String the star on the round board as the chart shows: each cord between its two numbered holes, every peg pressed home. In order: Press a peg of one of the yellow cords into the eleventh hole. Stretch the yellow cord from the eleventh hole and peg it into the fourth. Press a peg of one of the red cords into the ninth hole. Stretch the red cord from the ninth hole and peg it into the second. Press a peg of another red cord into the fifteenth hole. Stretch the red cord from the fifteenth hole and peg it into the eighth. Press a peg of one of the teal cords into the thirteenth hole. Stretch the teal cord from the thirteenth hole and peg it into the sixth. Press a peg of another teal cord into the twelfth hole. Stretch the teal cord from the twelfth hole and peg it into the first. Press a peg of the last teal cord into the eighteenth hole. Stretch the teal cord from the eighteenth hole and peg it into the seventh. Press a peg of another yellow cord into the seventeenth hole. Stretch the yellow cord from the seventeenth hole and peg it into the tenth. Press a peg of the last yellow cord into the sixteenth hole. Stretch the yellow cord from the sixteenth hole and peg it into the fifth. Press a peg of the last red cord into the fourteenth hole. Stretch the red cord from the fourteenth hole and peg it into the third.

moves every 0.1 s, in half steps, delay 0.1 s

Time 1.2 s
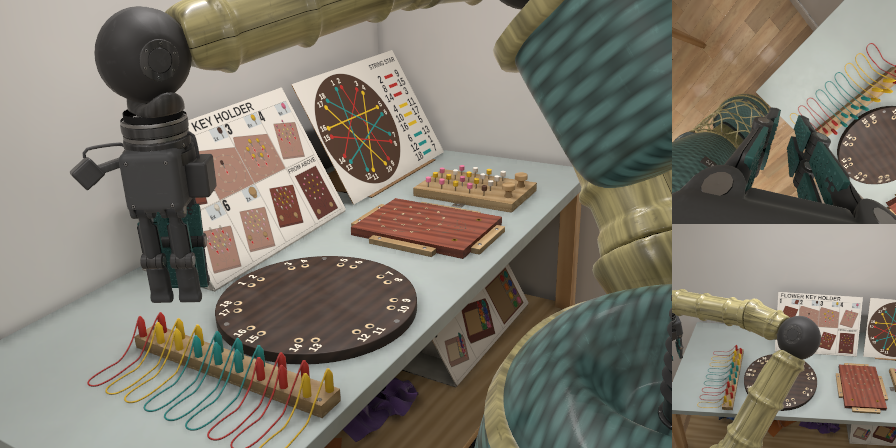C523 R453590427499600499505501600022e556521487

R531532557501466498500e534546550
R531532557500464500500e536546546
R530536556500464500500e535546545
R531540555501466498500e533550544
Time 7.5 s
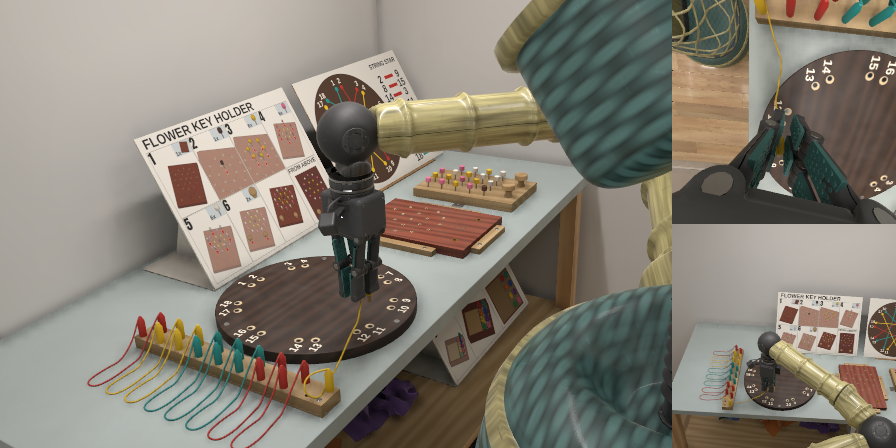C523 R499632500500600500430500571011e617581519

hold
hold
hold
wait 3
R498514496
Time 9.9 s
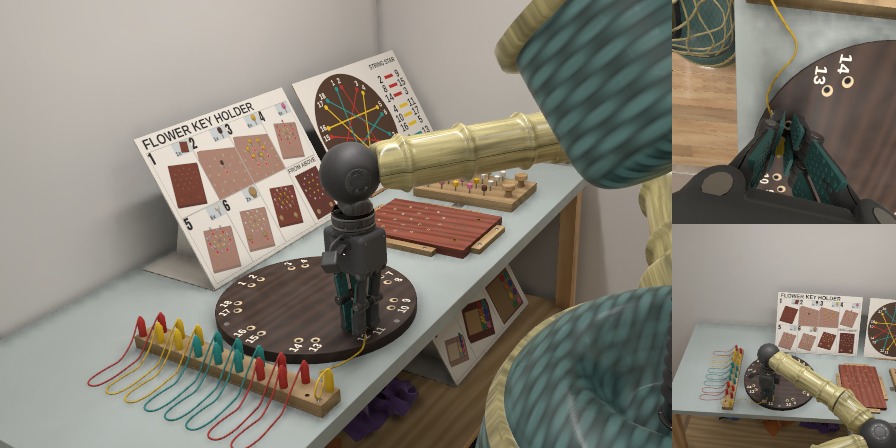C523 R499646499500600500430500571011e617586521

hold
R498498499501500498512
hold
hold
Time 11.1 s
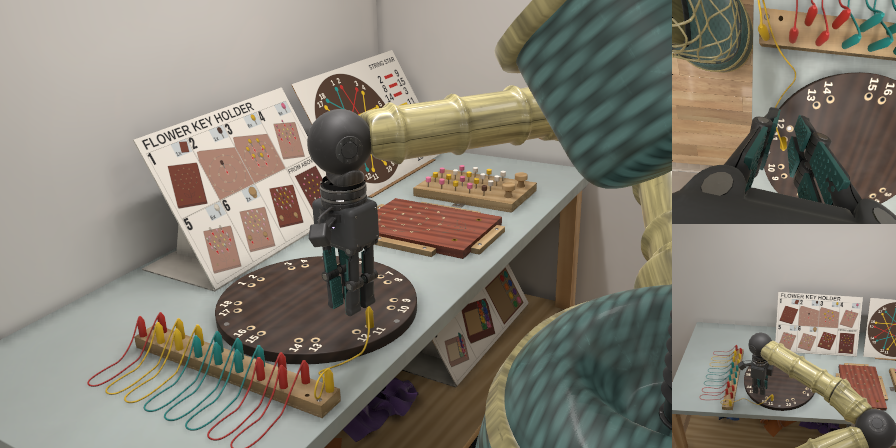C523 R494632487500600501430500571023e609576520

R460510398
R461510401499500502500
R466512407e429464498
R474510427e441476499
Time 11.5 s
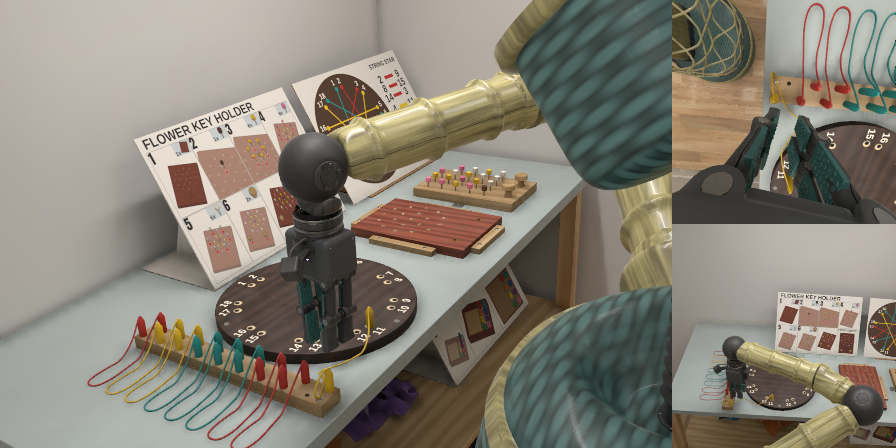C523 R487634468500600501430500571023e597567519

R482508452
R489504471
R496500485
R499500494
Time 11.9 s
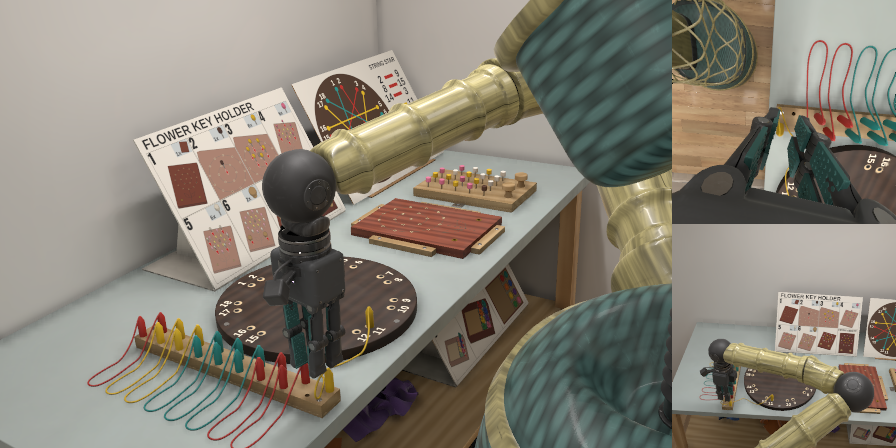C523 R484635458500600500430500571023e587562519

R498500499
hold
hold
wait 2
R501522498
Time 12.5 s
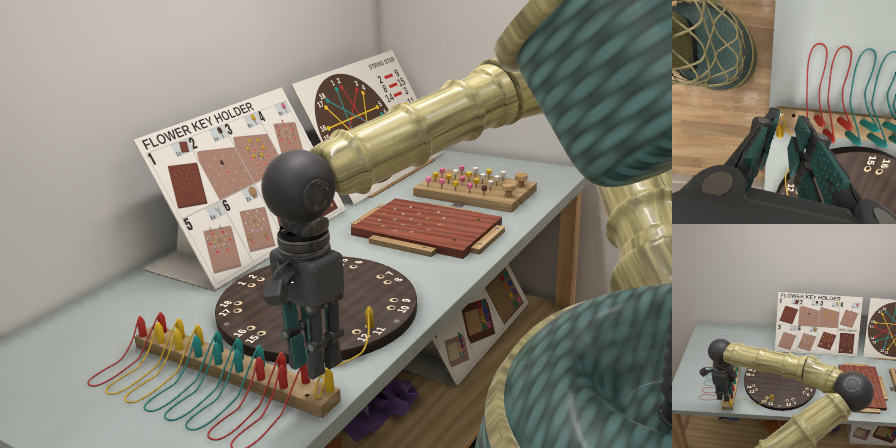C523 R484635458500600500430500571023e587562519

R501542498
R500542500
R500532500
R499520497e495512504
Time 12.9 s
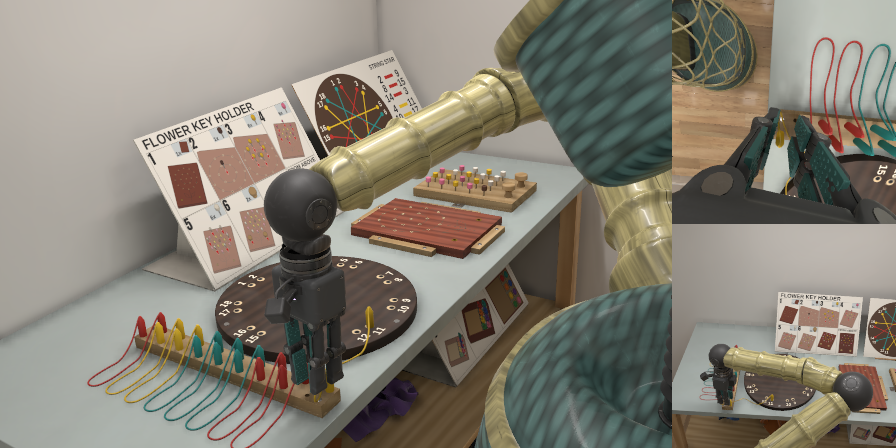C523 R484642458500600500430500571023e585564519

R499512497
R500506500
hold
hold
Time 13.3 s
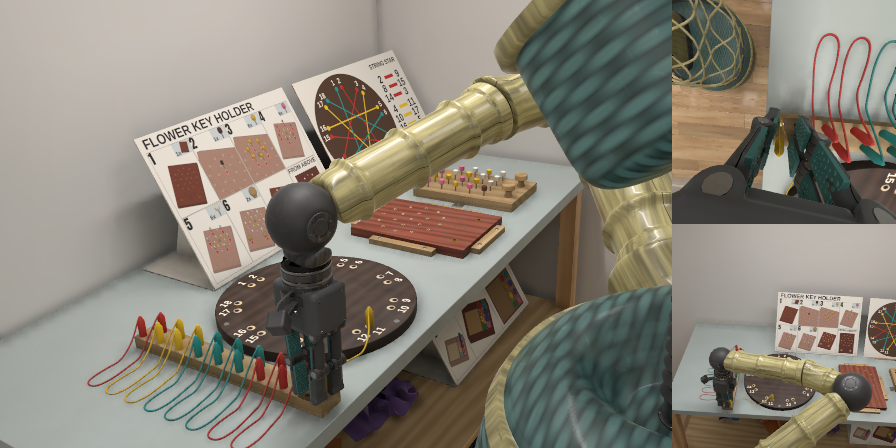C523 R484645458500600500430500571023e585566520

R500500500500498500477
hold
hold
hold
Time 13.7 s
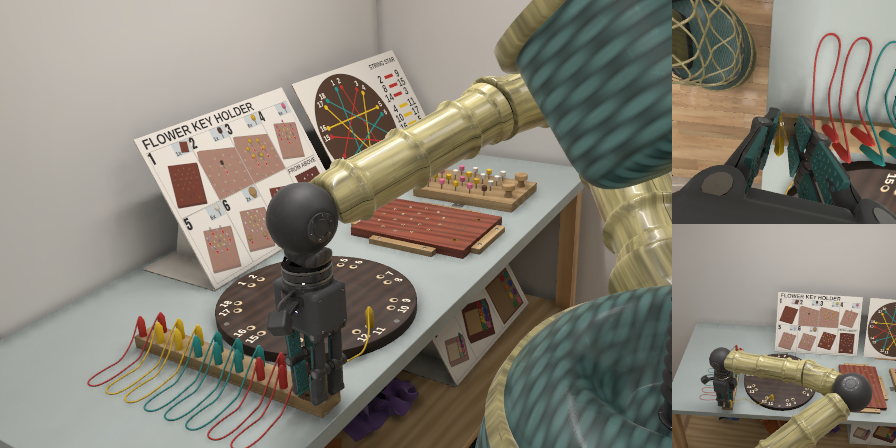C523 R484645458500600500429500571023e585566520

hold
hold
hold
hold
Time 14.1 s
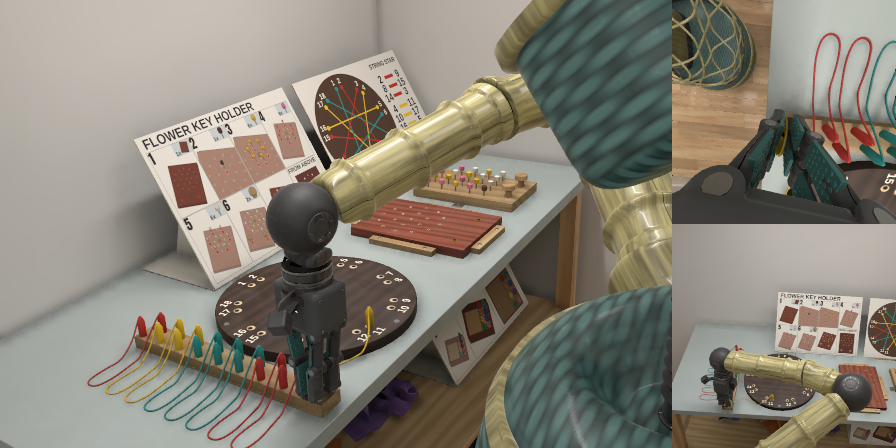C523 R484645458500600500429500571011e585566520

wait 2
R498482499
R498462499
R499438497
R500420500e517476490
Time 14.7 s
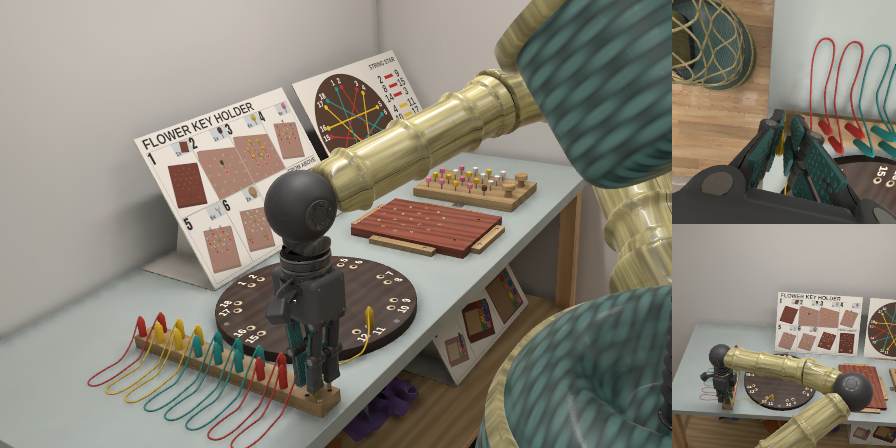C523 R484638458500600500429500571011e586563519

R501406503e515476488
R498398506e515470486
R497396519e517472485
R496402534e518480488
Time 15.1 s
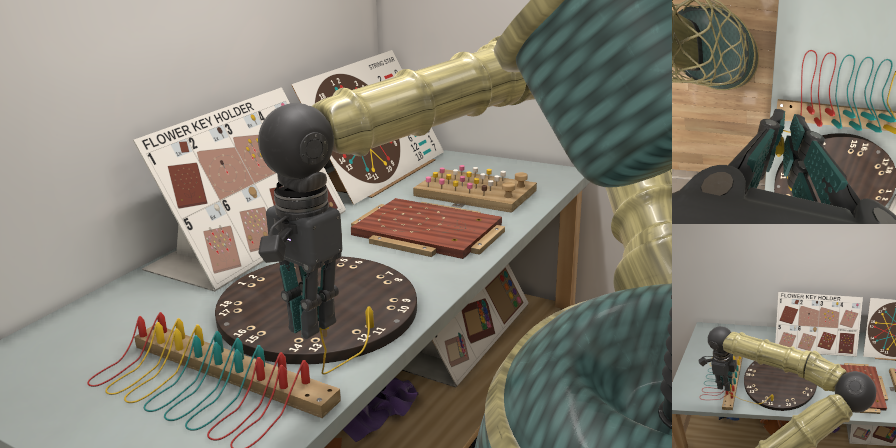C523 R483616460500600500429500571011e591557516

R494416556e517490492
R490430575e517498497
R488446589e513506502
R488460596e509510504
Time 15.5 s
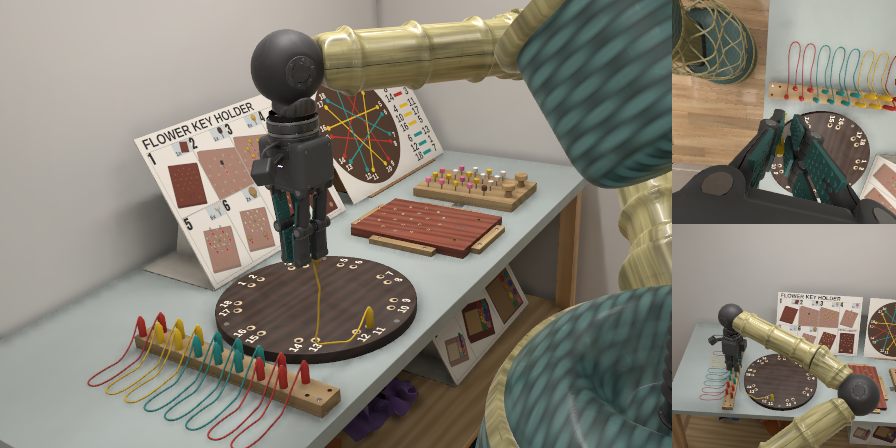C523 R482600476500600499429500571011e595557515

R487474602
R485486604
R486494606
R486498606e496518509
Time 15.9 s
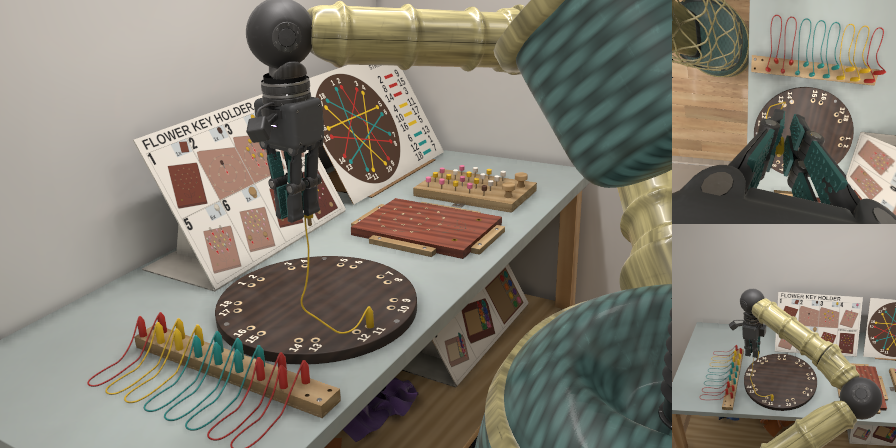C523 R479596495500600499429501571011e596558516

R486502606e492518509
R486506606e488514507
R486508606e486512507
R487512605e483510508
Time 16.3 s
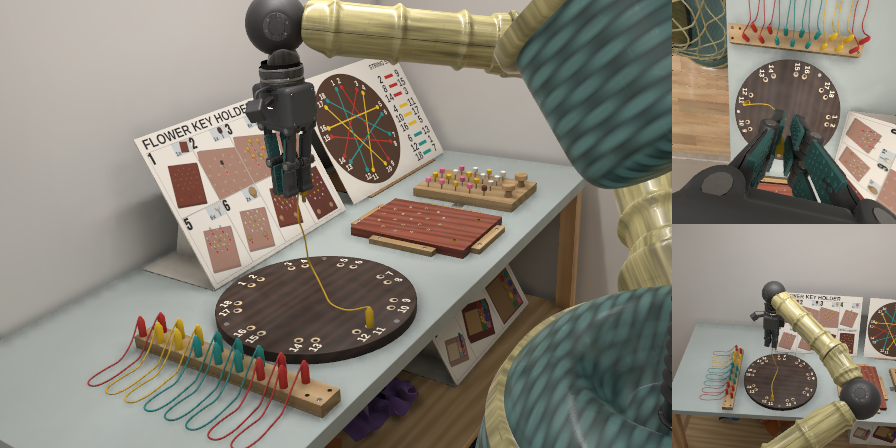C523 R476596519500600499429501571011e594562518

R487524602e480512508
R488534600e480516508
R491552593e482520509
R491568581e485528512
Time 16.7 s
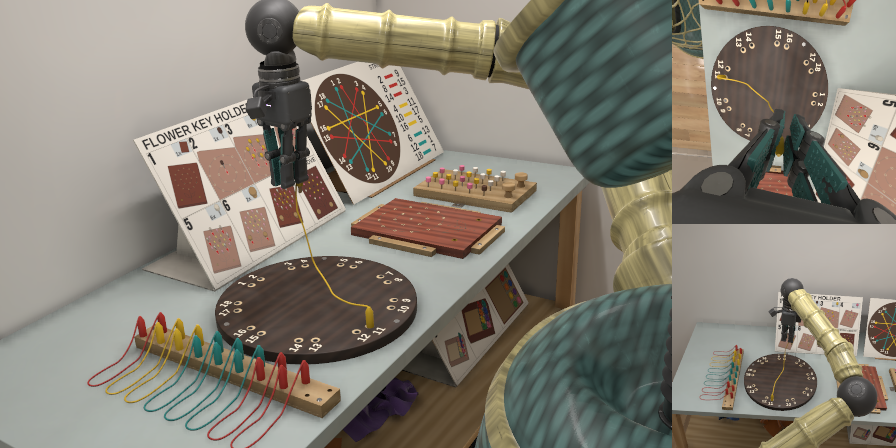C523 R473603543500600499429501571011e589566520

R491584567e488534514
R492592555e491534513
R496592538e494532513
R497586522e498530511
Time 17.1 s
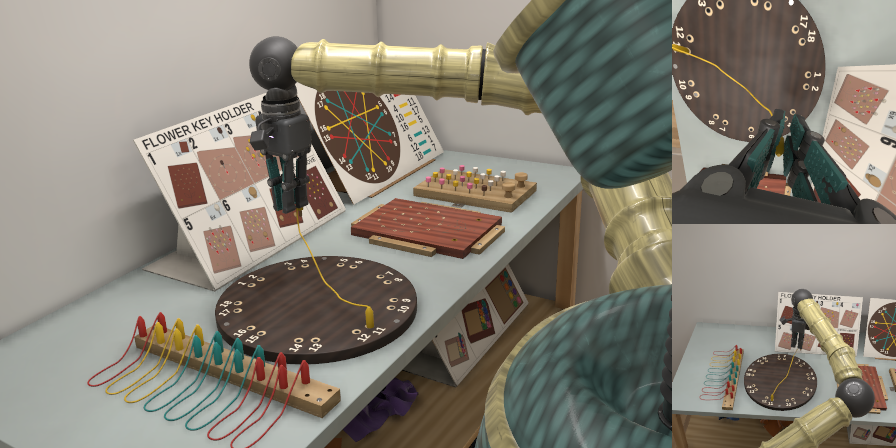C523 R471619555500600500429500571011e587571522

R498564511e502526508
R499540502500500500500
R499520497
R498506499
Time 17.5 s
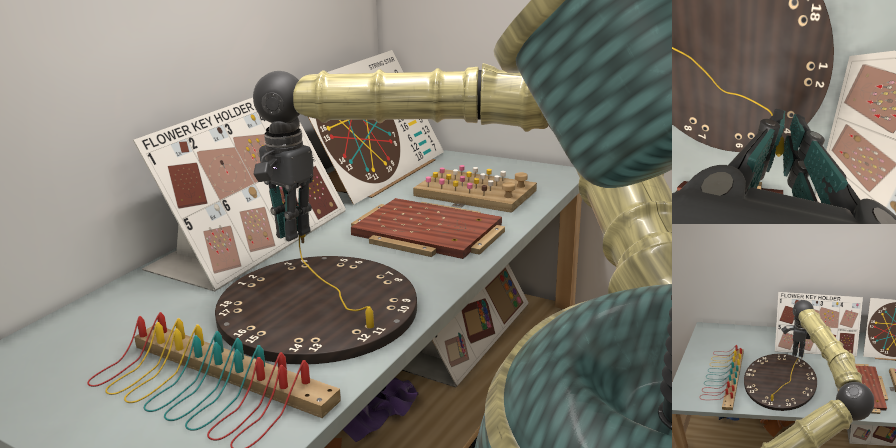C523 R471632557500600500429500571011e587576524

R498502499
hold
hold
hold
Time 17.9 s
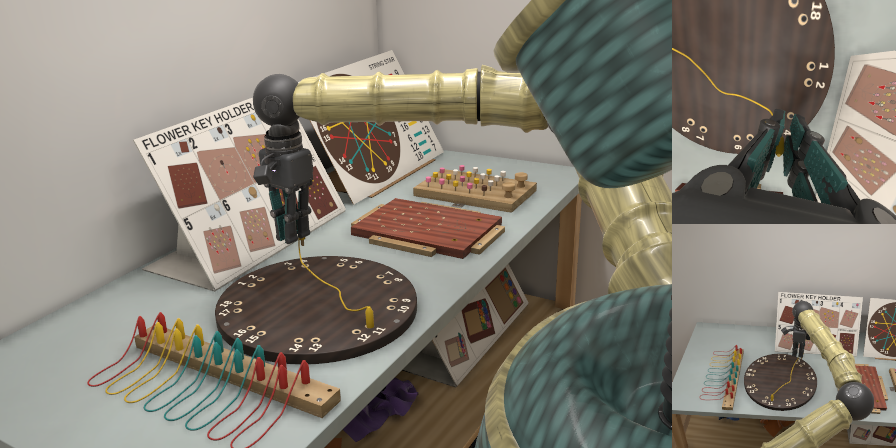C523 R471632557500600500429500571011e587577524

hold
R500514500
R501528503500502500500
R502536501
R501536498
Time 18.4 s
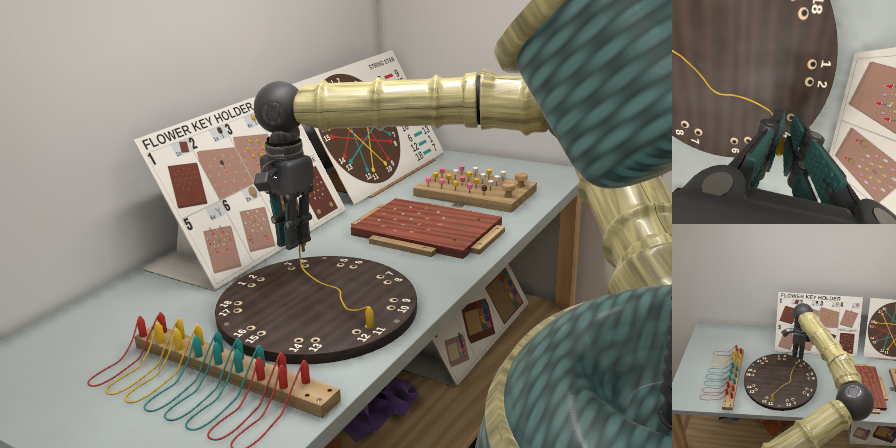C523 R471637557500600500430500571011e587578524

R499528497
R498520499
R500518500
R501520498
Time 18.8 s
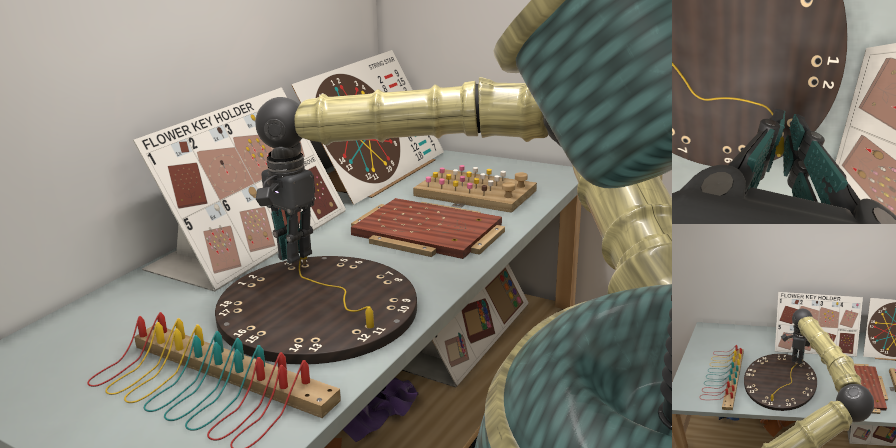C523 R471643557500600500430500571011e587579525

R501520498
R500524500
R500520500500500500500e502514504
R500522500
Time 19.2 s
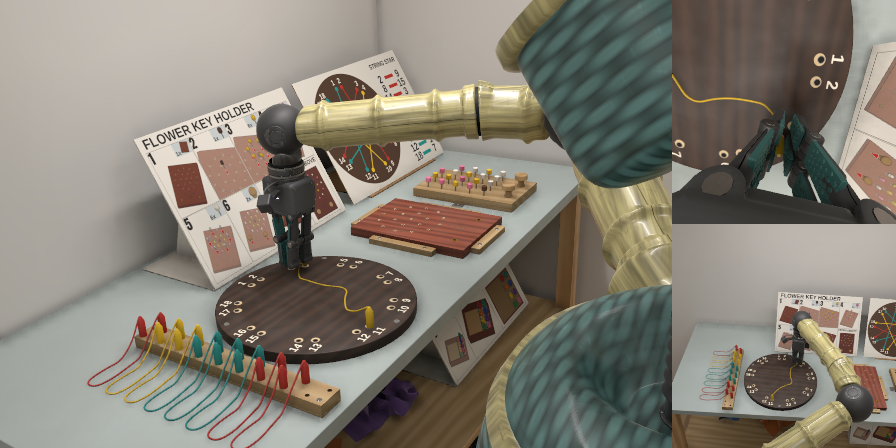C523 R471645557500600501430500571011e587581525

hold
hold
R500506500
R500500500
R500498500
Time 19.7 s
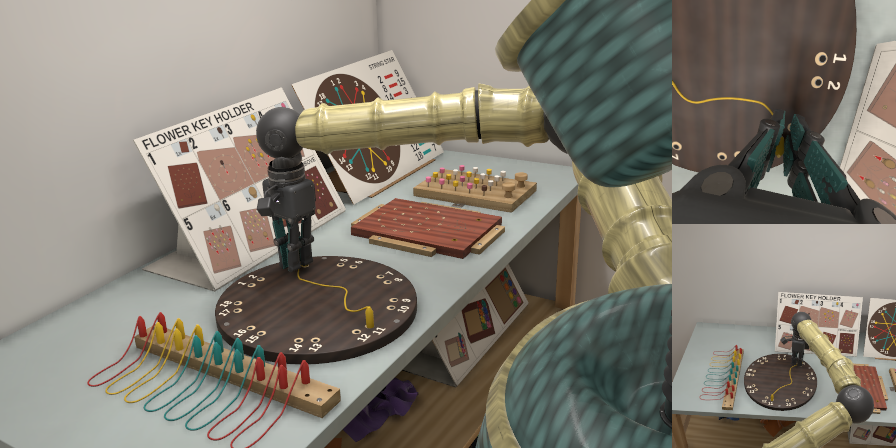C523 R471646557500600501430500571011e587581525

hold
hold
R500498500500500500512
hold
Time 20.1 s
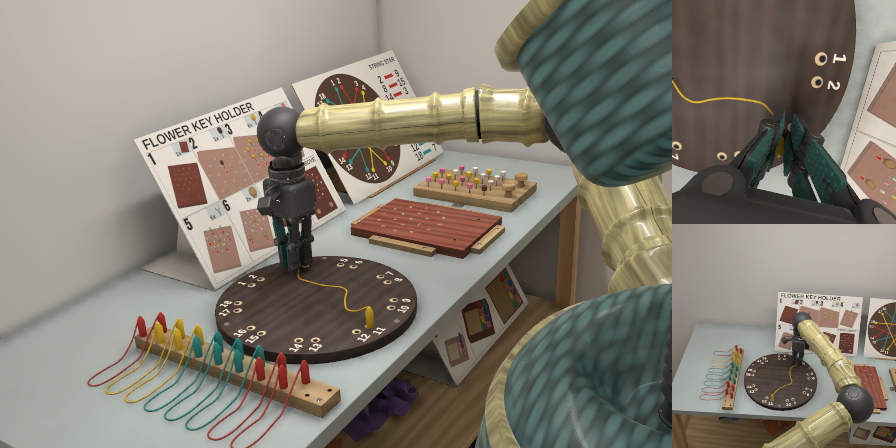C523 R471646557500600500430500571011e587581525

hold
hold
R499486497
R499464497
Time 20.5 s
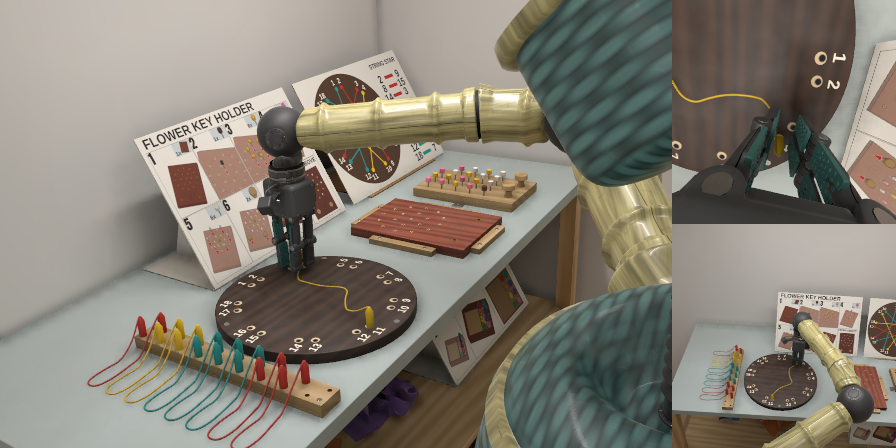C523 R471646557500600500430500571023e587581525

R499444487
R497432469
R496440445e509482494
R496466420e512492496
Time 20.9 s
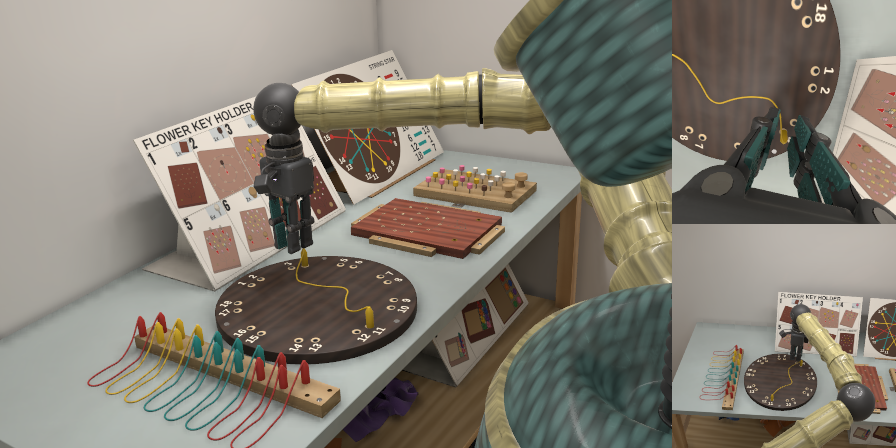C523 R471632551500600500430500571023e588576524

R496492403e512492496
R495502397e509492497
R495504397e505490496
R496506398e499492497
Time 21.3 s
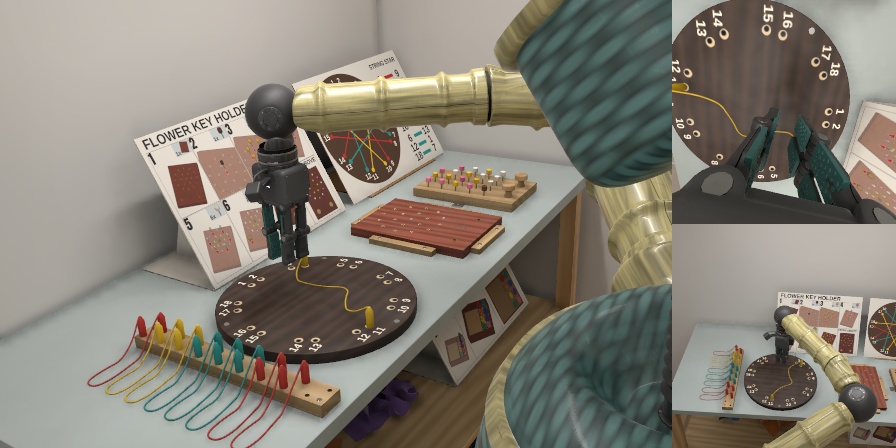C523 R470631532500600501430499571023e590575523

R496506396e497492498
R496506396e492490497
R496504396e488488497
R496504396e483484496
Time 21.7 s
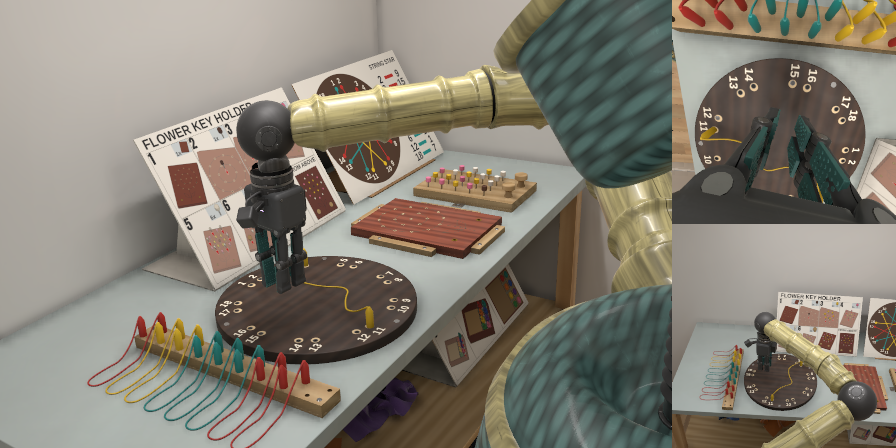C523 R470633510500600501430500571023e589572522

R493506396e476482496
R493506396e472482495
R496506396e468480493
R496506396e464480493
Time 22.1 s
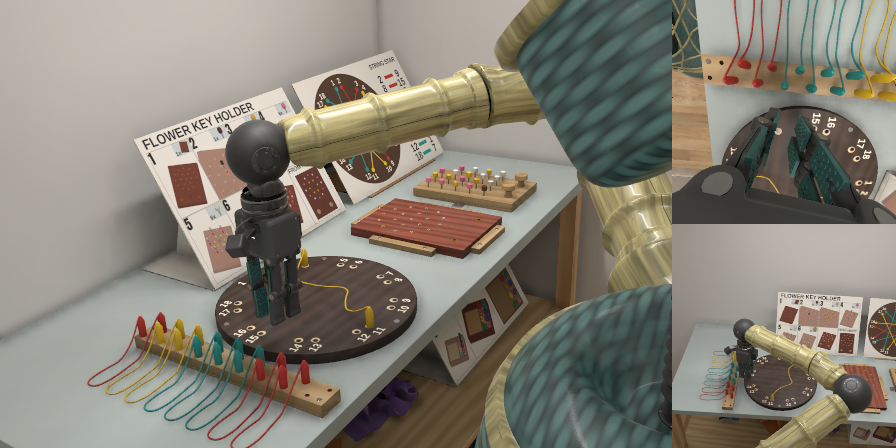C523 R469634487500600500430500571023e585568521

R494506402
R494506409500500500500
R496504427
R498504450
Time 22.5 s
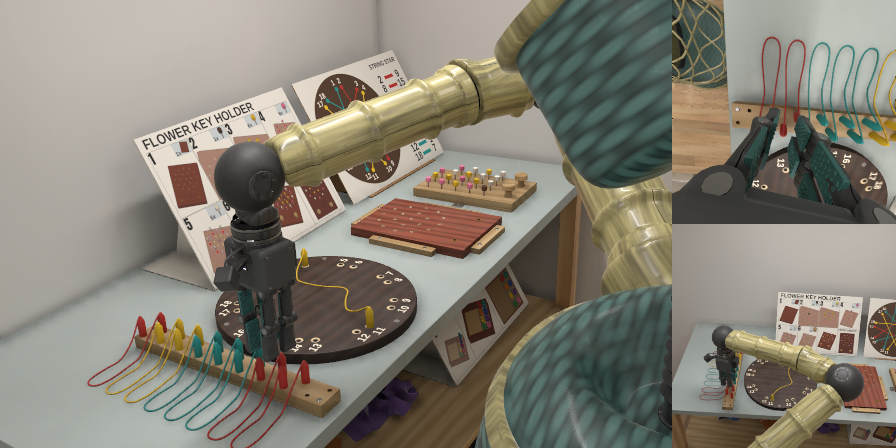C523 R468635467500600501430499571023e576563519

R499502473
R499500487
hold
hold
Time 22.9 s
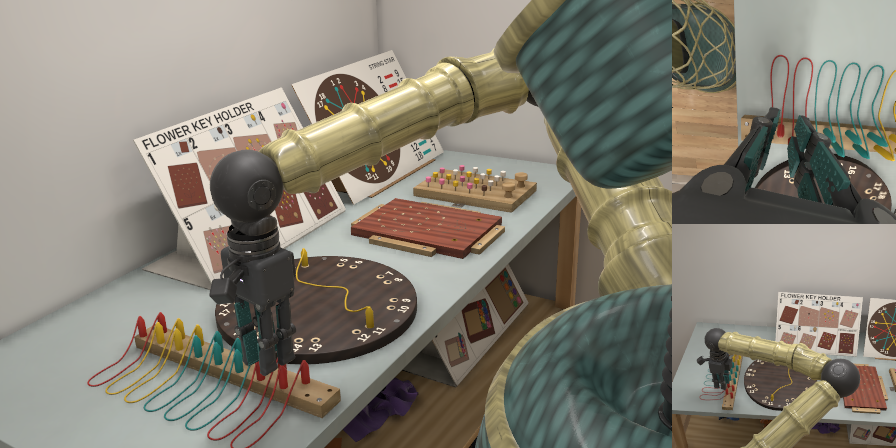C523 R468635462500600501430500571023e573560518

hold
hold
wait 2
R500522500e497516508
R500542500
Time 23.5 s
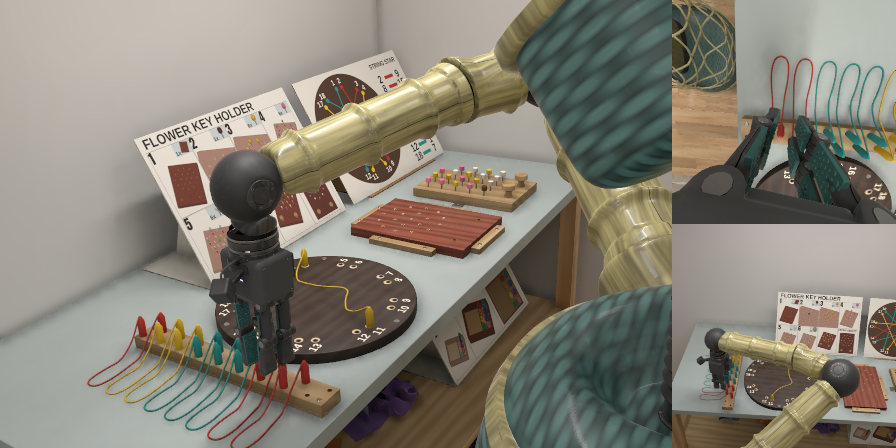C523 R468636462500600500430500571023e573560518

R500544500
R500532500
R501520498
R501512498
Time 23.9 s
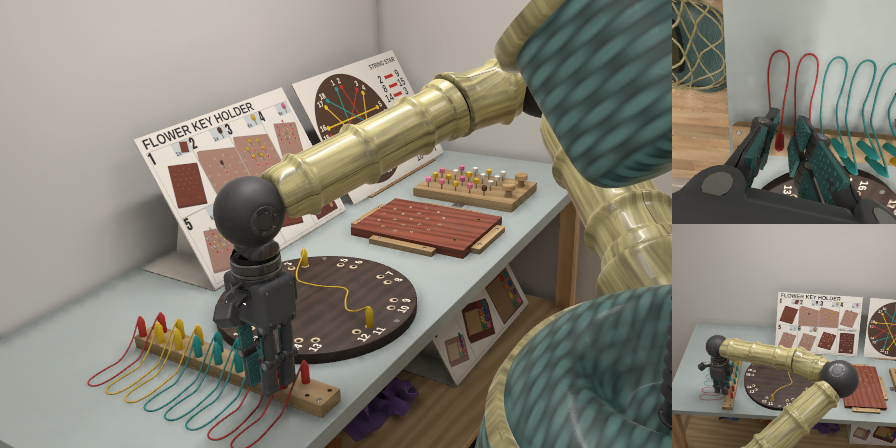C523 R468644462500600500430500571023e571564519

R498506499
hold
hold
R500500500499500502477
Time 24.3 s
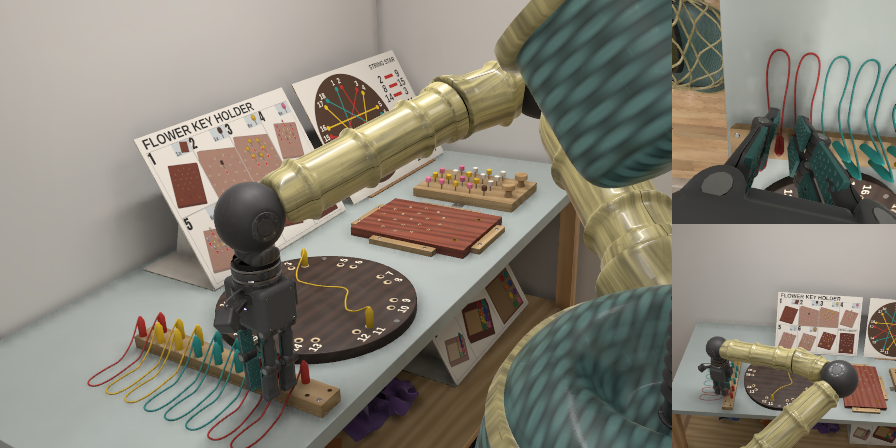C523 R468645462500600500430500571023e571564519

hold
hold
hold
hold
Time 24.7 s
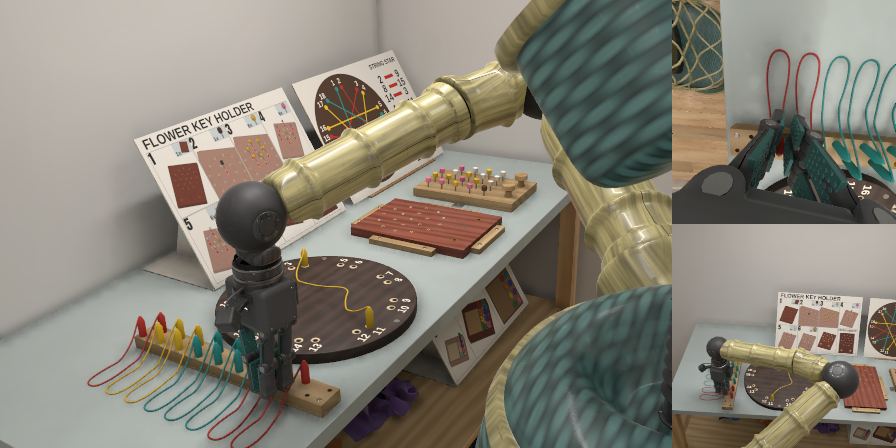C523 R468645462500600500430500571011e571564519

hold
hold
R501482498
R501460498e508490496
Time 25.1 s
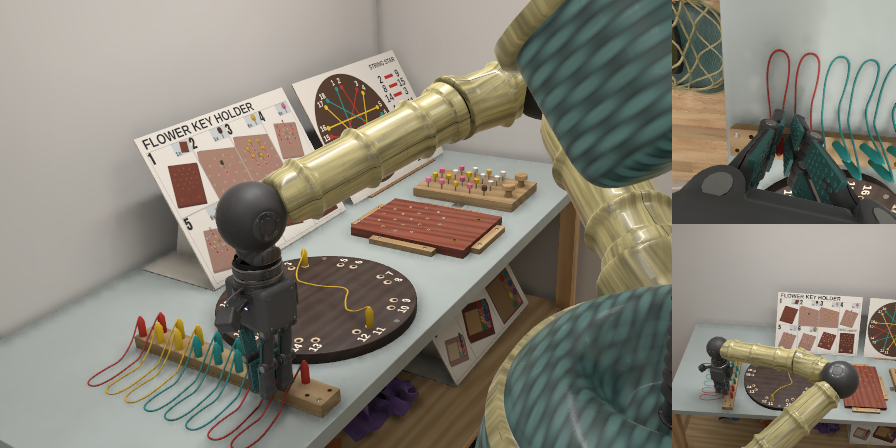C523 R468644462500600500430500571011e572564519

R500436500e512484493
R504424508e520478492
R525430531e548490496
R545448559e572514505
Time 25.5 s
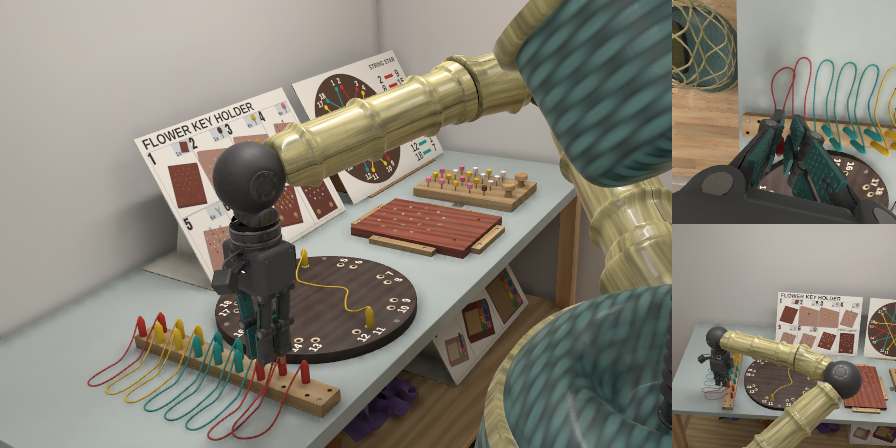C523 R469631463499600500430500571011e575561518

R558476578e587532511
R563498586e590542510
R564510587e588550509
R564512587e583554506
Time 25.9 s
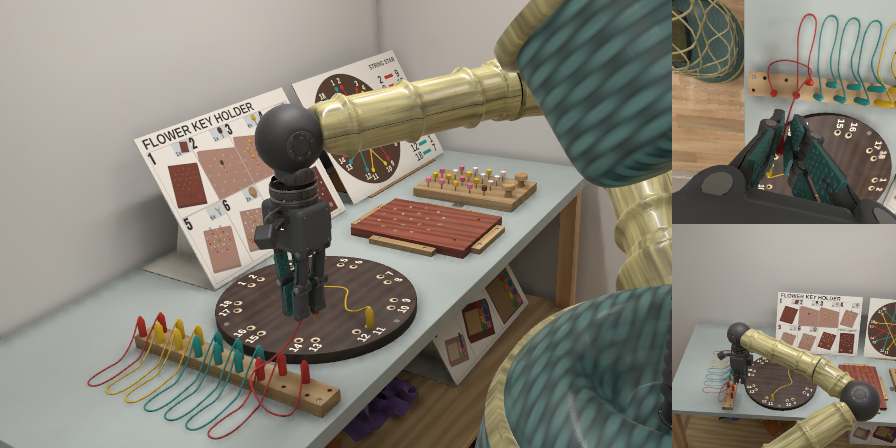C523 R483627483499600499430500571011e598570520

R564514587e581554502
R565514585e574554497
R563512586e571552495
R563512586501500498500e568552493
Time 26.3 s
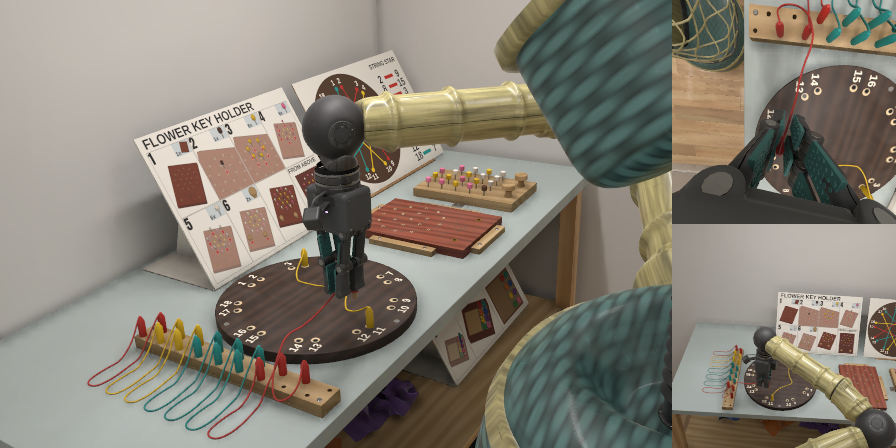C523 R495629500499600499430500571011e612579520

R560512579e559548492
R552510569e547540491
R537508552e533532494
R524504533e518516495
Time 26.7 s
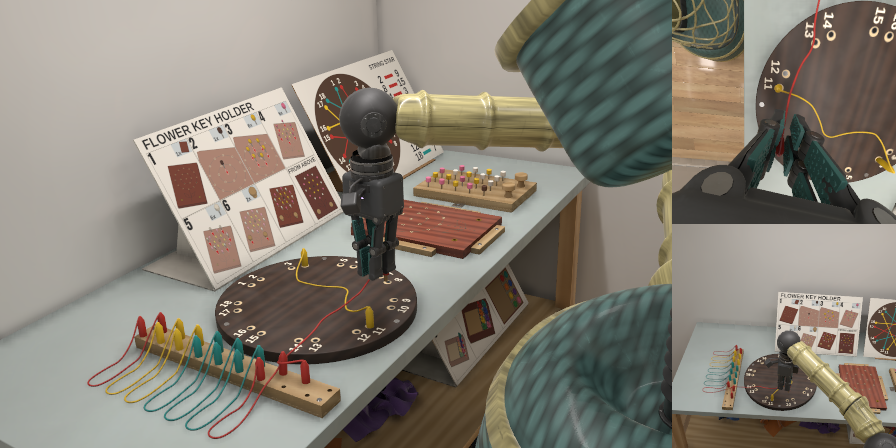C523 R507631516499600499430500571011e626590519

R510502517e507504497
R504500505e503504499
hold
hold
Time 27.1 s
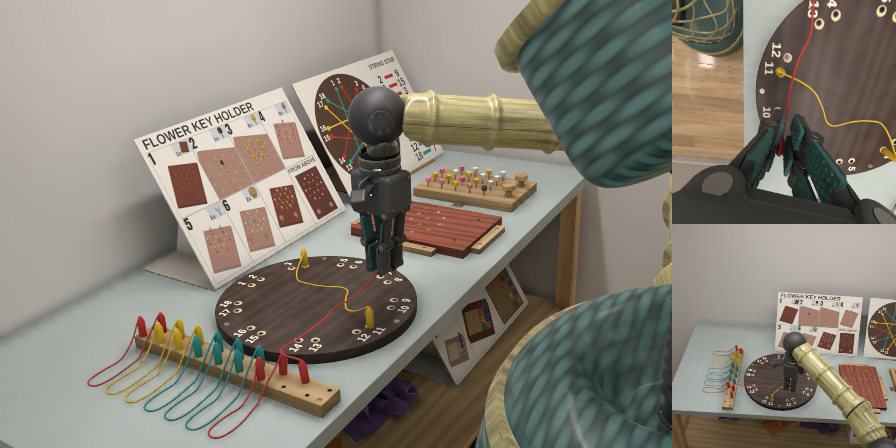C523 R510632520499600500430500571011e629592518

hold
hold
hold
hold
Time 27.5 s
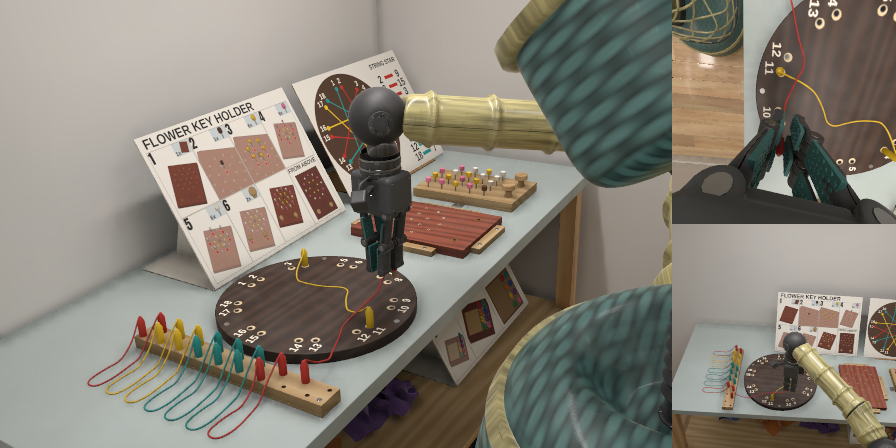C523 R510632520499600500430500571011e629593518

hold
hold
R499514497
R499530497
R498538499
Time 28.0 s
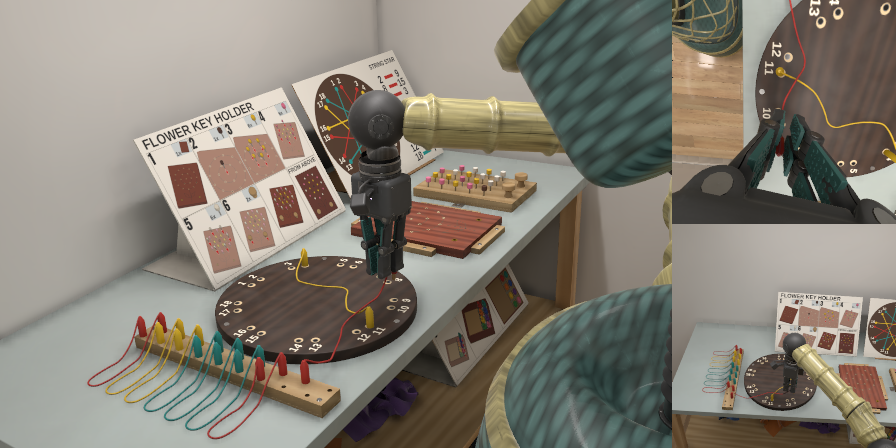C523 R509635519500600500430500571011e629593518

R498536499
R499530497
R501522498
R500520500
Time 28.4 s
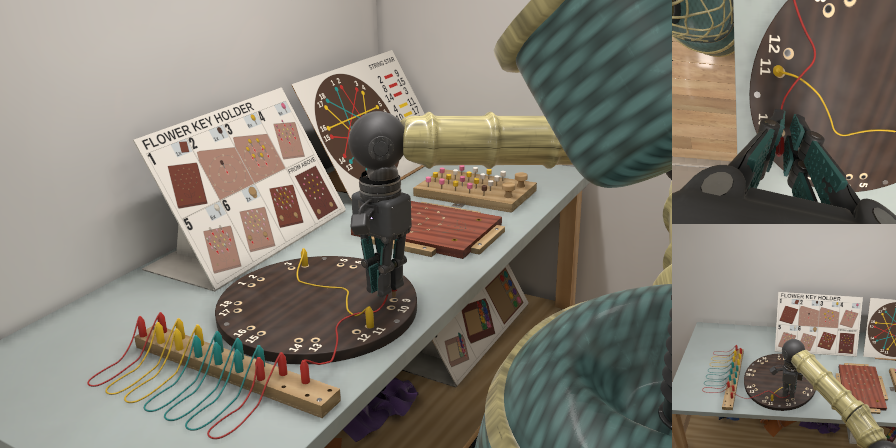C523 R509642519500600500430500571011e629595518

R500520500
R498520499
R500522500500498500500
R500520500
